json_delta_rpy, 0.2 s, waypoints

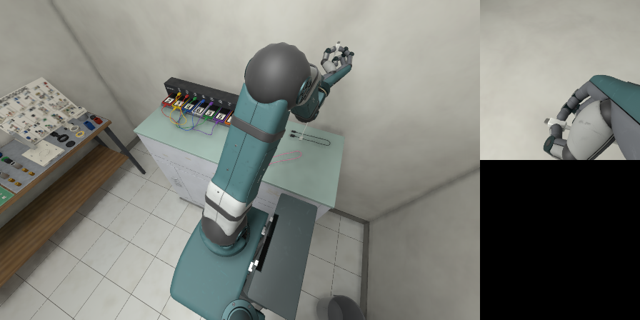R -59 -615 514, 40 -75 53, -88 -47 0, 2, tips 19 34 107, 18 58 108, 7 45 62. Base. Head -66 55. Camera -32 107 784, 23 -52 -82, -91 -41 0

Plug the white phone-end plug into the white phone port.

{"arm": {"position": {"x": 1.5, "y": 0.1, "z": 0.2}, "rotation": {"roll": 0.2, "pitch": 0.1, "yaw": 0.3}, "grip": 0.00, "thumb": {"thumb_x": 0.1, "thumb_y": 9.2, "thumb_z": -5.0}, "index": {"index_x": 1.5, "index_y": -8.9, "index_z": -5.0}, "middle": {"middle_x": 0.0, "middle_y": 0.0, "middle_z": -0.5}}, "base": {"forward": 31.0, "left": 0.0, "turn_left": 0.0}}
